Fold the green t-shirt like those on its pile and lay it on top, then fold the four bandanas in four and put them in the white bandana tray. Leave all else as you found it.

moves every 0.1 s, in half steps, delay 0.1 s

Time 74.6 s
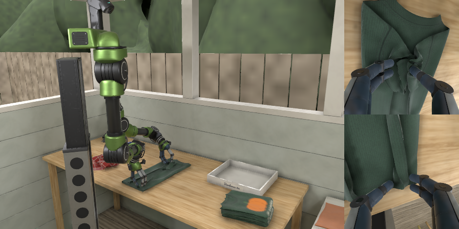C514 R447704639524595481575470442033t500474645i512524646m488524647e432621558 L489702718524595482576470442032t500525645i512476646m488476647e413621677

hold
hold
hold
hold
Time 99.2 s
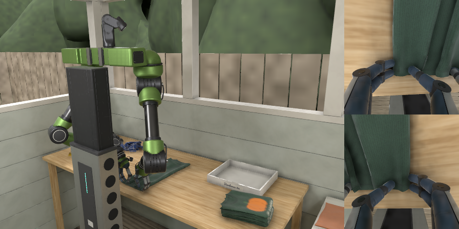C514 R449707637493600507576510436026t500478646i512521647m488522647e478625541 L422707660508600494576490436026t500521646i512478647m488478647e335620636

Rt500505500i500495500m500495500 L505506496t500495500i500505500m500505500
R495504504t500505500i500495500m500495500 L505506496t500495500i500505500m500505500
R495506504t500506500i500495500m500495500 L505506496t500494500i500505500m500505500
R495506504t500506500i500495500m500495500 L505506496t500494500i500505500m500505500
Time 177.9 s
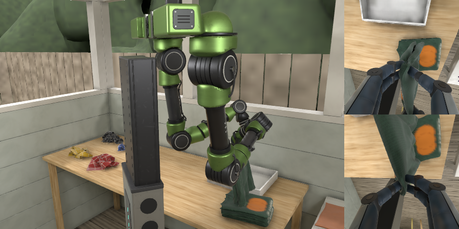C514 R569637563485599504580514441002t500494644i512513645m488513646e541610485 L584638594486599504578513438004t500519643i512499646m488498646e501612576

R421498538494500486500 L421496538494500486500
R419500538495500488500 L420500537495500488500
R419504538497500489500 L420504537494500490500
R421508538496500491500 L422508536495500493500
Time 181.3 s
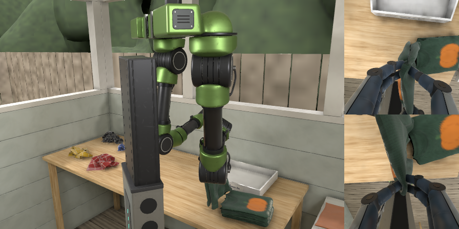C514 R540650577499600498581500441002t500494643i512514645m488513646e534610486 L555651608499600497579499438004t500519643i512499645m488498646e482609559

R481504506
hold
R496502500
hold
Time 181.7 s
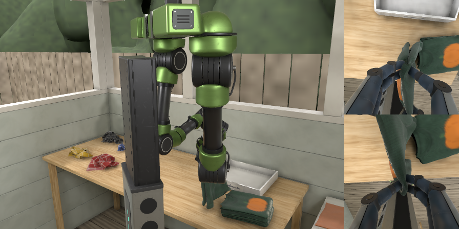C514 R537651579499600498581500441002t500494643i512514645m488513646e534610487 L552652609499600497579499438004t500519643i512499645m488498646e482609557

hold
hold
hold
R500502500
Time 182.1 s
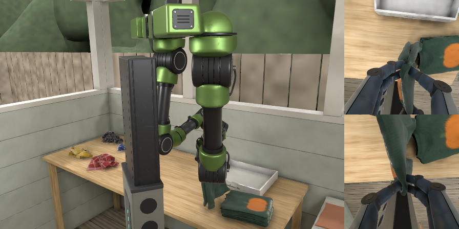C514 R537651579499600498581500441002t500494643i512514645m488513646e534610487 L552652609499600497579499438004t500519643i512499645m488498646e482609557

hold
hold
hold
hold
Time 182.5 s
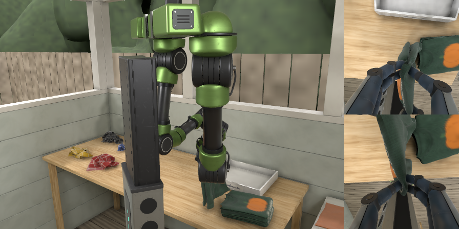C514 R537651579499600498581500441002t500494643i512514645m488513646e534610487 L552652609499600497579499438004t500519643i512499645m488498646e482609557

R511502492502500501500 L510504494501500503500
R523504487503500504500 L522506489503500504500
R534508482503500506500 L532508483503500506500
R540510480504500509500 L538508479503500506500
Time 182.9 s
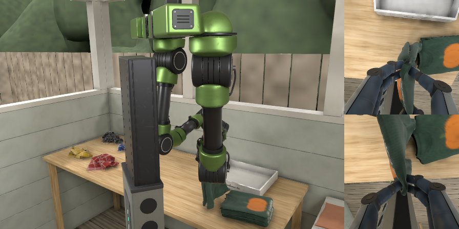C514 R539652578498600499581501441002t500494643i512514645m488513646e534610486 L554652608498600498579501438004t500519643i512499645m488498646e482609559

R543510478504500509500 L543510478504500509500
R547510475504500509500 L547510475504500509500
R551510473506500510500 L553510474506500510500
R557510469507500513500 L556510471507500513500
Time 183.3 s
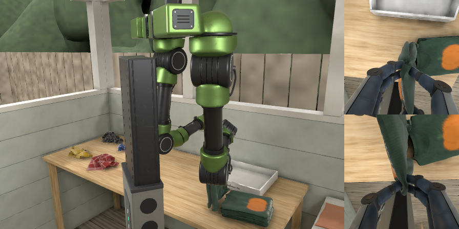C514 R546653575493600501581506441002t500494644i512514645m488513646e535611483 L560653605493600500578506438004t500519643i512499645m488498646e484610564

R561510467506500514500 L560510468506500514500
R563510466508500515500 L563510467508500515500
R565512467508500515500 L565510467508500515500
R565512467508500515500 L565510467508500515500
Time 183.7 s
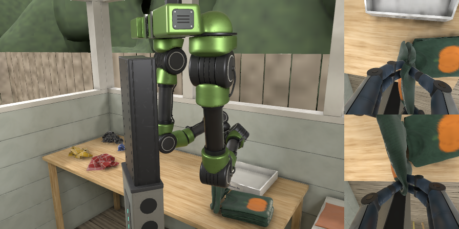C514 R554654571486599504580514441002t500494644i512514645m488513646e537611482 L568655601486599504578513439004t500519643i512499646m488498646e488611569

R565512467508500515500 L565510467508500515500
R560514468506500514500 L561512467507500513500
R556516471507500513500 L556516471507500513500
R551520473505500512500 L551518473506500510500
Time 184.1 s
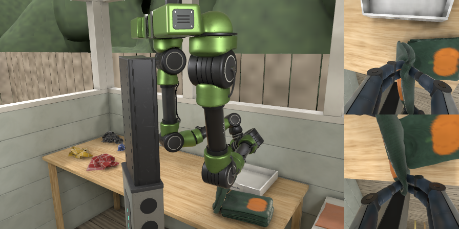C514 R564656566478597509578523442002t500494644i512514645m488513646e539611482 L578656597477597508576523439004t500519643i512499646m488498646e497612574

R547522475504500509500 L547520475504500509500
R542520477504500509500 L542520477504500509500
R538520479504500509500 L538520479503500506500
R533520481 L534520482503500506500
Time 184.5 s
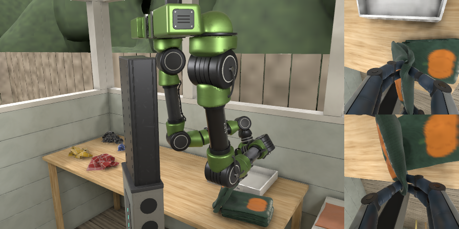C514 R571659562472595511577529443002t500494644i512514645m488513646e542610482 L586659593472595511575529440004t500519643i512499646m488497646e505611576

R524516485502500505500 L523514487
hold
hold
hold
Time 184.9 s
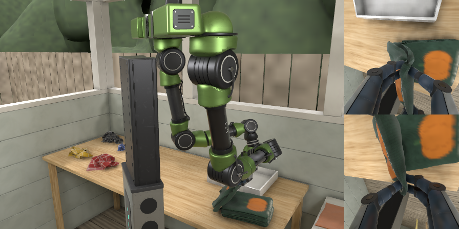C514 R576661560468594513576533443002t500494644i512513645m488513646e545610483 L590662591469594512574532441004t500519643i512499646m488497646e510611577

R498500499
hold
hold
hold
hold
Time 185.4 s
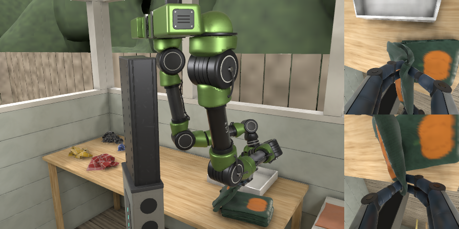C514 R576661560468594512576533443002t500494644i512513645m488513646e545610483 L590662591469594512574532441004t500519643i512499646m488497646e510611577

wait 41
R507508495502500501500 L507508495501500503500
R516514491503500504500 L517514489503500504500
R526522485504500505500 L526522485503500506500
R532526483503500506500 L532524483
R535530480503500506500 L535530480503502506500
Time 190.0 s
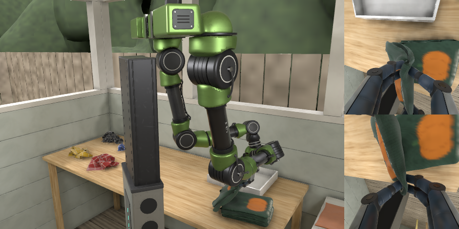C514 R578663559467593513575534444002t500494644i512513645m488513646e546609484 L592663590467594513573534441004t500519643i512499646m488497646e513610577

R538532479503502506500 L538532479503500506500
R542536477503502506500 L542536477503500506500
R544538476505500507500 L544538476503500506500
R547542475505500507500 L547542475503500506500
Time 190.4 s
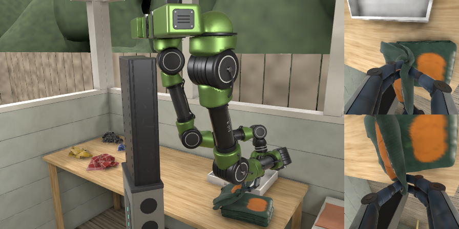C514 R584668556464592515573538444002t500494644i512513645m488513646e550608485 L598668587464592515572538442004t500519643i512499646m488497646e520609577

R547544475503500506500 L547544475503500506500
R545546474503500506500 L546546477503500506500
R544546476503500506500 L543546478503500506500
R539546478503500506500 L539546478503500506500
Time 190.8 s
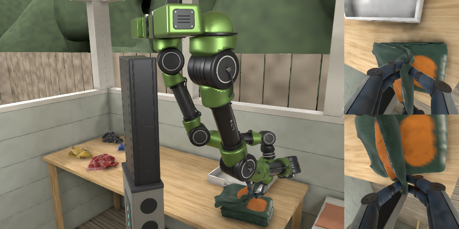C514 R592675552459590518572543445002t500494644i512513645m488513646e560605488 L606675583459590516570542442004t500519643i512499646m488497646e533605577

R537544481 L535544480
R532542483503500504500 L533542481503500504500
R528540485501500503500 L528540485
R525538486501500503500 L525536486
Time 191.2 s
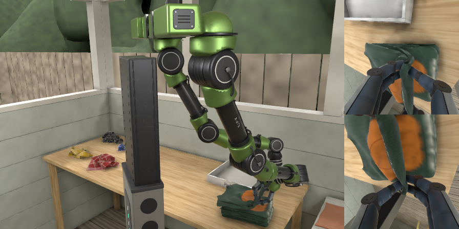C514 R597681550457588519570546446002t500494644i512513645m488513646e567602491 L612682580457588518569545443004t500519643i512499646m488497646e540601576

R520534488 L520534488502500501500
R514524491 L514524491
hold
hold
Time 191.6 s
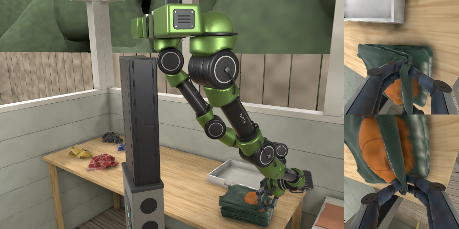C514 R601686548455587519569547446002t500494644i512513645m488513646e576596494 L615687578455588518568547444004t500519643i512498646m488497646e548597576

hold
hold
hold
Rt500515491i500488495m500485494 Lt500484494i500512493m500513493
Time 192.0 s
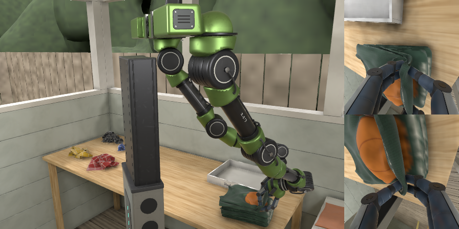C514 R601687548456588519570547446002t500494644i512513645m488513646e577595494 L616687578456588519568547444004t500519643i512498646m488497646e549596576

R498502499t500501498i500498499m500497498 L500502500t500494498i500497498m500498498
Rt500484501i500510501m500510500 L500502500498500499500t500506501i500482500m500482500
R498502499499500497500t500478502i500514501m500515501 Lt500510503i500477501m500478501
R498502499t500477502i500515501m500517501 L498504499499500497500t500512503i500476501m500477501
R498504499t500488501i500508501m500509501 L498504499499500497500i500486501m500487501
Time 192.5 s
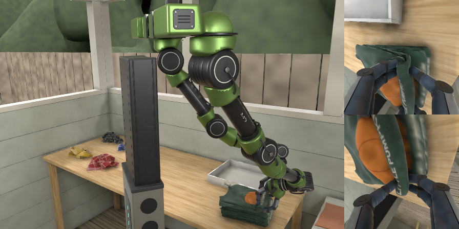C514 R601687548456588519570546446033t500474645i512525646m488525647e577595494 L616688578456588518568546443033t500527645i512477647m488477647e549596576

R499504497499500497500t500497500i500503500 L499504497t500502500i500495500m500495500
R499504497 L499504497499500497500
R499504497499500497500m500499500 L501504498499500497500
hold
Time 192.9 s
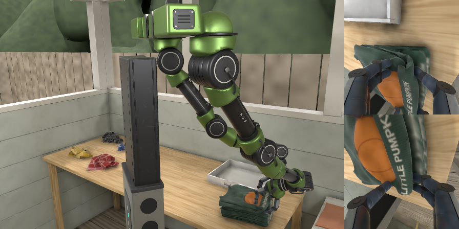C514 R602688547457588519571546446040t500471645i512528646m488528647e576596494 L616688578457589518569545443040t500529645i512472647m488472647e549596576

R498502499499500497500 L500502500499500497500
R500502500
L498502499
hold
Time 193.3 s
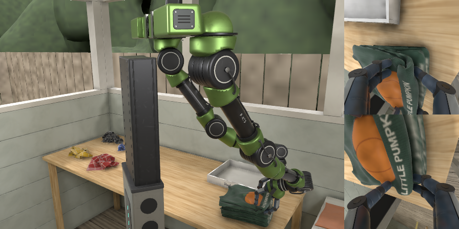C514 R602688547458589518571545445040t500471645i512528646m488528647e576596494 L616689578458589517569544443040t500529645i512472647m488472647e548597576

hold
hold
R505500496497500496500 L505500496497500494500
R511498492494500490500 L511498492494500490500
R517496489491500486500 L516496491493500487500
